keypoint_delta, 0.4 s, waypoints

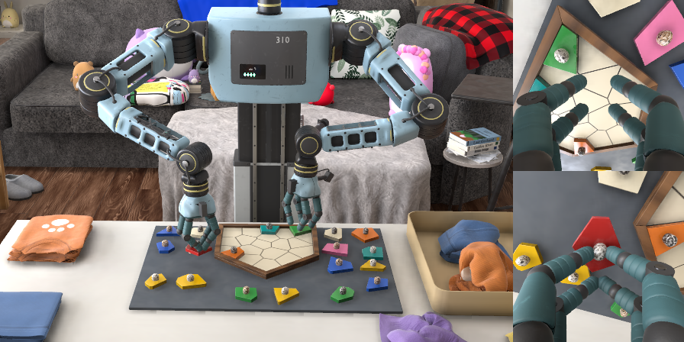R -138 878 1635, 3 100 -6, 92 0 40, 9, tips 19 -11 130, 19 14 130, -19 6 128, -19 -6 128. L 117 879 1760, -6 100 -3, 56 1 -83, 24, tips 19 20 131, 19 -20 131, -19 -20 131, -19 20 131. Base. Camera 1755, 0 39 92, 100 0 0

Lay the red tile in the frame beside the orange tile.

R555490500497500516483500484t500509496i500486493m500494497r500506497 L540500370503500496497500504t500501500i500500500m500500500 B501499500
